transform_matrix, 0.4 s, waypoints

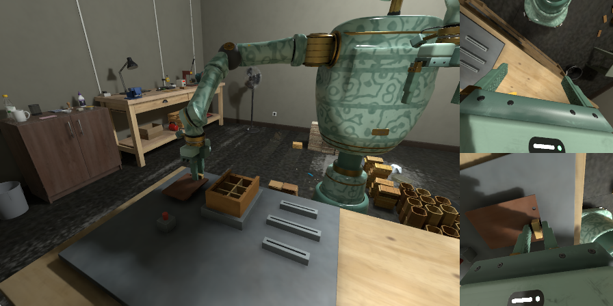R 260 -660 907, 0 0 -100, -91 42 0, 24. L 346 -40 1186, 0 0 -100, 0 100 0, 110. Base. Camera 887 -514 1274, -91 -5 -41, -5 100 -1
right matrix: -0.416 -0.910 0.002 0.260 -0.910 0.416 -0.004 -0.660 0.002 -0.004 -1.000 0.907; gripper: 0.024
left matrix: -1.000 0.000 -0.001 0.346 0.000 1.000 0.001 -0.040 0.001 0.001 -1.000 1.186; gripper: 0.110
base: 0.000 0.000 0.000

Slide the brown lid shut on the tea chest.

right matrix: -0.416 -0.910 0.004 0.260 -0.910 0.416 -0.004 -0.659 0.002 -0.006 -1.000 0.913; gripper: 0.000
left matrix: -1.000 0.000 -0.001 0.346 0.000 1.000 0.000 -0.040 0.001 0.000 -1.000 1.187
